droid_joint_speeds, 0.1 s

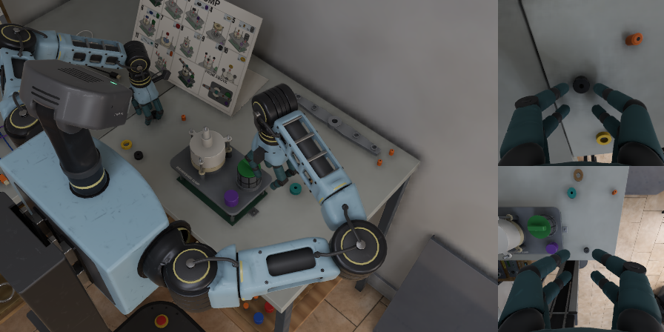R joints 93 44 -75 118 -80 104 -15, 391 -129 260, 0 0 -100, 0 -100 0, 30, tips 18 -23 131, 19 23 131, -19 23 131, -19 -23 131. L joints 95 72 -121 99 -92 64 -73, 436 392 25, 0 0 -100, -18 -98 0, 33, tips 19 25 131, 19 -25 131, -19 -25 131, -19 25 131. Torso joints 748. Base. Camera -145 -567 1230, 43 41 -81, 68 -73 0

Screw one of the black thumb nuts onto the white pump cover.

[0.00, 0.00, 0.00, 0.00, 0.00, 0.00, 0.00, 0.73, 0.000, 0.000, 0.000, 0.000, 0.000, 0.000, 0.000, 0.000, 0.000, 0.000, 0.000, 0.000, -0.03, -0.04, 0.00, -0.05, 0.01, -0.02, -0.01, 0.70, 0.000, 0.000, 0.000, 0.000, 0.000, 0.000, 0.000, 0.000, 0.000, 0.000, 0.000, 0.000, 0.000, 0.000, 0.000, 0.00]
